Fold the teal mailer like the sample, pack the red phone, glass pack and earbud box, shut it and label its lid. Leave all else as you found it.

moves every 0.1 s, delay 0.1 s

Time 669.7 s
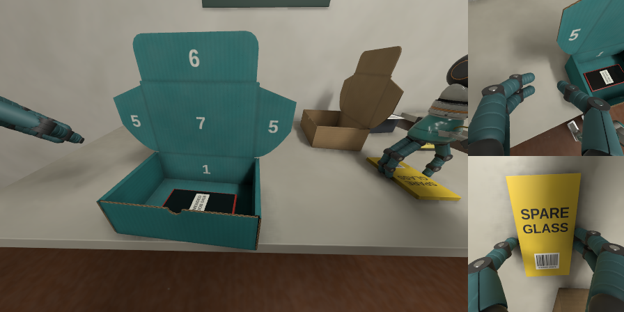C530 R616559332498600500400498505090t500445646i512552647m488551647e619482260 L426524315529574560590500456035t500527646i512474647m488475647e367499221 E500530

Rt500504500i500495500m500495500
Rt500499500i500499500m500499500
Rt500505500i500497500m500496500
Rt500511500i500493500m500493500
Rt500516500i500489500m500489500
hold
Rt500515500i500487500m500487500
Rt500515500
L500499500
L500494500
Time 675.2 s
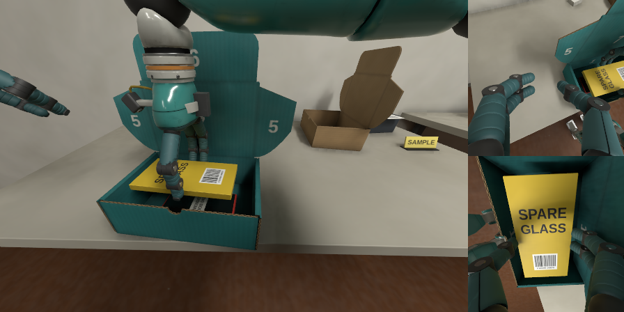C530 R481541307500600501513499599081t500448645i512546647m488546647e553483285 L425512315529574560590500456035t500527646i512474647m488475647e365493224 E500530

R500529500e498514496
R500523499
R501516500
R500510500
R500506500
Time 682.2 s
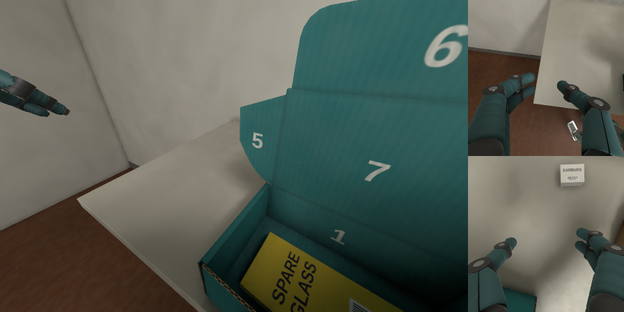C530 R590524314513593535596497471095t500443645i512555646m488556647e634468238 L425512315529574560590500456035t500527646i512474647m488475647e365493224 E500530

hold
hold
hold
hold
hold
R506501506
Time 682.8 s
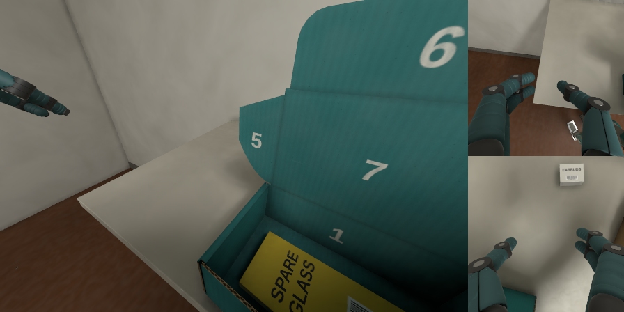C530 R590524314513593535596498471095t500443645i512555646m488556647e634468239 L425512315529574560590500456035t500527646i512474647m488475647e365493224 E500530

R513502514
R521504525
R529505534
R534505539
R536505540
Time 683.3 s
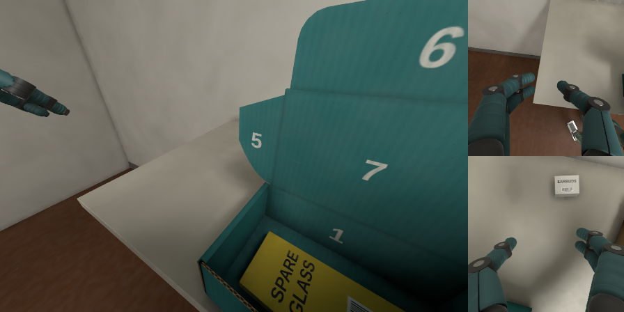C530 R599526324513593535596498471095t500443645i512555646m488556647e633470241 L425512315529574560590500456035t500527646i512474647m488475647e365493225 E500530

R536506540
R536506540
R535505540501499500500
R532505537
R525504528
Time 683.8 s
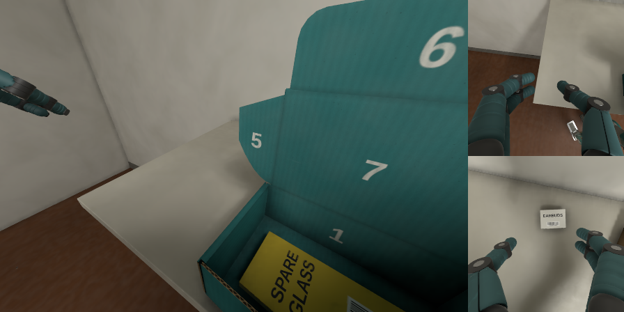C530 R619529345512593535596498472095t500443645i512555646m488556647e626475252 L425512315529574560590500456035t500527646i512474647m488475647e365493224 E500530

R516503518
R508501509
hold
hold
hold
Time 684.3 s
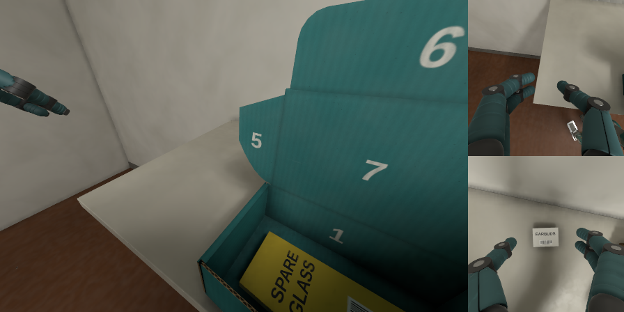C530 R626530354512593535596498472095t500443645i512555646m488556647e621477259 L425512315529574560590500456035t500527646i512474647m488475647e365493224 E500530

R500512500500501500500
R499525500e498508501
R498538500500501500500
R497543501
R498543500500501500500
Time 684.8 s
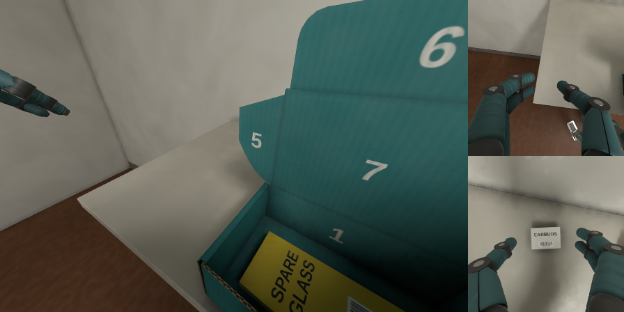C530 R626540354513593535596498471095t500443645i512555646m488556647e620480259 L425512315529574560590500456035t500527646i512474647m488475647e365493224 E500530

R499535500
R500523499
R500513500
R500506500
hold
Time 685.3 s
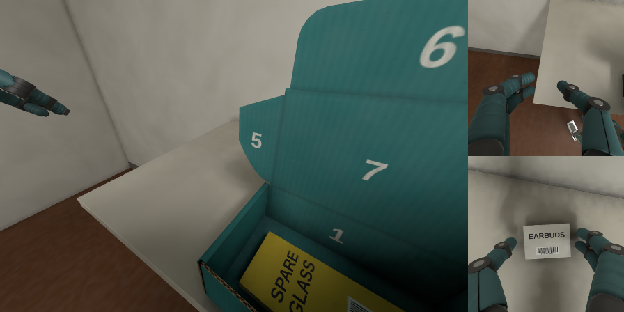C530 R625556354513593535595498470095t500443645i512555646m488556647e616488260 L425512315529574560590500456035t500527646i512474647m488475647e365493224 E500530

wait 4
R500499500
hold
hold
hold
Rt500507500i500494500m500495500
hold
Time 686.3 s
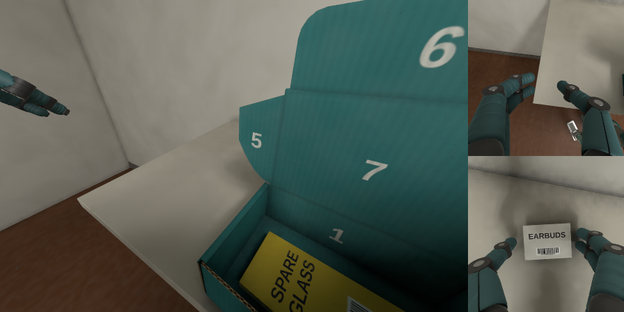C530 R625556354513593535595498470095t500444645i512555646m488556647e616489260 L425512315529574560590500456035t500527646i512474647m488475647e365493224 E500530

Rt500505500i500494500m500495500
Ri500494500m500495500
Ri500494500m500495500
Rt500501500i500494500m500495500
Rt500503500i500494500m500495500
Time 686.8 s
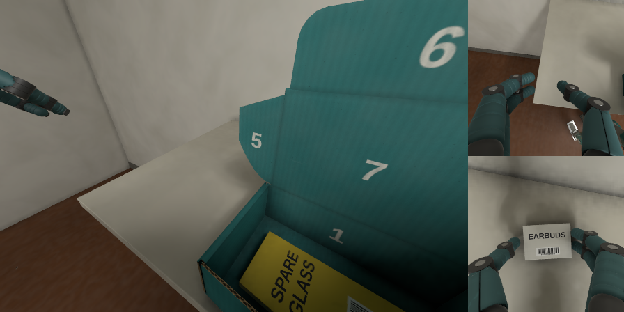C530 R625556354513593535595498470081t500449645i512546646m488548646e616489260 L425512315529574560590500456035t500527646i512474647m488475647e365493224 E500530

Rt500504500i500495500m500495500
Rt500504500i500495500m500495500
Rt500504500i500495500m500495500
Rt500499500i500500501m500495500
Rt500502500i500499500m500499500
Rt500508500i500495500m500496500
Rt500514499i500490499m500492499
